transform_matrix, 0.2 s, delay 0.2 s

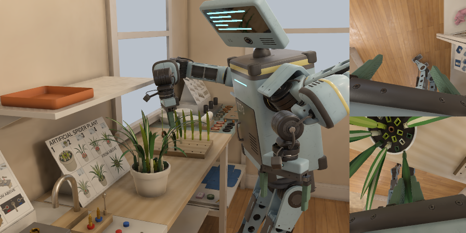R 387 -78 288, -16 -2 -99, 12 -99 0, 16. L 138 524 227, -1 2 -100, 63 -78 -2, 110. Base. Camera 517 1375 686, -9 -97 -24, -99 10 -2
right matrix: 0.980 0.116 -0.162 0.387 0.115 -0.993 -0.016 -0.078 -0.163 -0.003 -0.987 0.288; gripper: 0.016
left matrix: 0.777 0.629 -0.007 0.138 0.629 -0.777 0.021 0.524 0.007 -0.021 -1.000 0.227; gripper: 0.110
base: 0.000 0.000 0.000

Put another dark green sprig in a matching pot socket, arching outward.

right matrix: 0.971 0.188 -0.150 0.395 0.187 -0.982 -0.020 -0.053 -0.151 -0.009 -0.988 0.273; gripper: 0.009
left matrix: 0.777 0.630 -0.007 0.137 0.630 -0.777 0.020 0.524 0.008 -0.020 -1.000 0.227
